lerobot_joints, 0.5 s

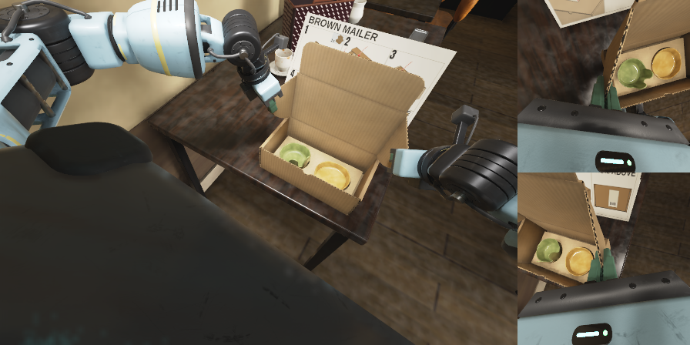R joints 104 31 -86 105 -137 62 52, 600 -44 173, 60 32 -73, 49 -87 2, 2. L joints 113 56 -90 101 -103 65 21, 588 283 167, 35 -15 -92, -44 -90 -2, 2. Torso joints 377. Base. Head 35 57. Camera 183 40 565, 45 31 -84, 58 -82 0
{"right_j1.pos": 104.3, "right_j2.pos": 31.0, "right_j3.pos": -85.6, "right_j4.pos": 105.1, "right_j5.pos": -136.6, "right_j6.pos": 61.5, "right_j7.pos": 52.3, "right_grip.pos": 2, "left_j1.pos": 113.1, "left_j2.pos": 56.2, "left_j3.pos": -90.1, "left_j4.pos": 101.4, "left_j5.pos": -103.4, "left_j6.pos": 64.7, "left_j7.pos": 21.5, "left_grip.pos": 2, "t1.pos": 376.6, "forward.pos": 0.0, "left.pos": 0.0, "turn_left.pos": 0.0, "pan.pos": 35.2, "tilt.pos": 56.9}

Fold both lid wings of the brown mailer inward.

{"right_j1.pos": 102.1, "right_j2.pos": 20.3, "right_j3.pos": -84.6, "right_j4.pos": 103.7, "right_j5.pos": -148.2, "right_j6.pos": 81.3, "right_j7.pos": 74.5, "right_grip.pos": 0, "left_j1.pos": 113.4, "left_j2.pos": 51.8, "left_j3.pos": -90.8, "left_j4.pos": 106.2, "left_j5.pos": -114.1, "left_j6.pos": 71.9, "left_j7.pos": 52.8, "left_grip.pos": 0, "t1.pos": 376.8, "forward.pos": 0.0, "left.pos": 0.0, "turn_left.pos": 0.0, "pan.pos": 35.2, "tilt.pos": 56.9}
